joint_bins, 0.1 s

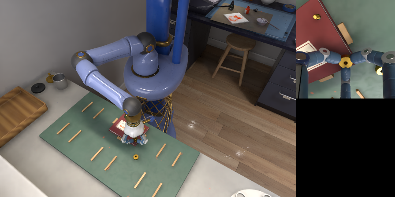R joints 43 85 85 115 93 -82 -125, 466 93 33, 0 1 -100, 96 29 0, 19, tips 0 -18 131, 15 9 132, -14 8 132. Torso joints 515. Base. Camera 965 325 949, -63 -21 -75, -33 95 0

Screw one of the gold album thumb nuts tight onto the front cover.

128 130 127 127 127 128 172 7 128 128 128 127 128 127 129 127 127 130 128 128 128
